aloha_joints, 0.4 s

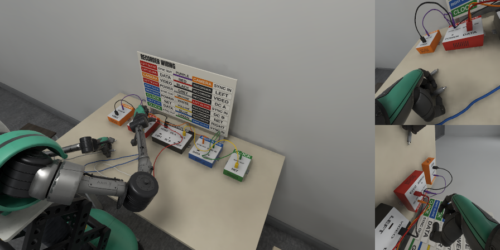R joints 44 47 -59 100 38 -26 -45, 593 -121 153, 82 -10 -56, 13 99 0, 15, tips 17 26 106, 17 69 108, 6 44 74, -10 40 66, -21 39 59. L joints 6 6 -48 101 -31 -88 89, 387 16 -4, 10 -12 -99, -77 -64 0, 12, tips 17 -28 106, 17 -67 107, 7 -43 74, -10 -40 66, -21 -39 59. Torso joints 318. Base. Camera -28 -717 917, 61 36 -70, 50 -86 -1
[0.099, 0.110, -0.839, 1.770, -0.536, -1.542, 1.561, 0.13, 0.017, -0.028, 0.106, 0.017, -0.067, 0.107, 0.007, -0.043, 0.074, -0.010, -0.040, 0.066, -0.021, -0.039, 0.059, 0.762, 0.822, -1.021, 1.752, 0.664, -0.452, -0.793, 0.16, 0.017, 0.026, 0.106, 0.017, 0.069, 0.108, 0.006, 0.044, 0.074, -0.010, 0.040, 0.066, -0.021, 0.039, 0.059, 0.318, 0.000, 0.000, 0.000]

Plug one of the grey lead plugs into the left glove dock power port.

[0.097, 0.111, -0.837, 1.765, -0.535, -1.534, 1.564, 0.06, 0.017, -0.033, 0.106, 0.017, -0.063, 0.107, 0.007, -0.043, 0.074, -0.010, -0.040, 0.066, -0.021, -0.039, 0.059, 0.764, 0.821, -1.023, 1.750, 0.665, -0.453, -0.795, 0.16, 0.017, 0.025, 0.107, 0.017, 0.068, 0.108, 0.006, 0.044, 0.074, -0.010, 0.040, 0.066, -0.021, 0.039, 0.059, 0.318, 0.000, 0.000, 0.000]
